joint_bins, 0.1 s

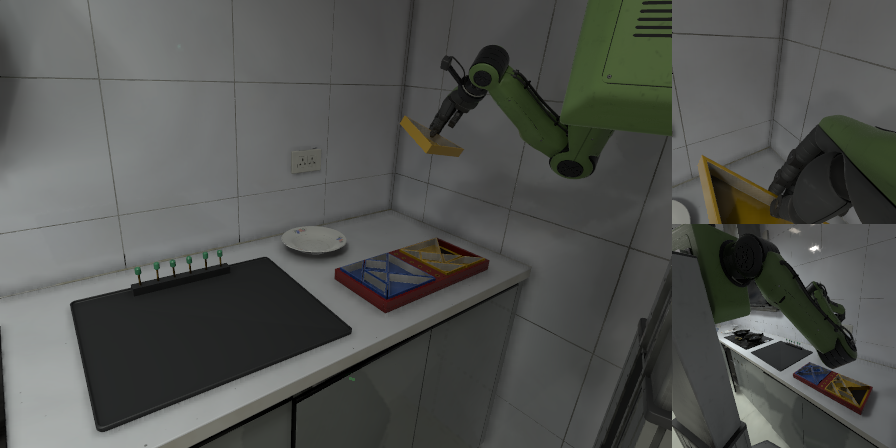R joints 4 38 140 -112 91, 438 -343 401, 45 5 -89, 28 -96 9, 0, tips 14 40 124, 22 53 126, 6 54 125, -11 44 56. Torso joints 911. Base. Camera 72 697 550, 49 -79 -36, -84 -54 6

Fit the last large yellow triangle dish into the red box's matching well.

128 128 128 128 128 1 128 128 128 128 128 128 128 128 128 128 128 128 128 128 128 127
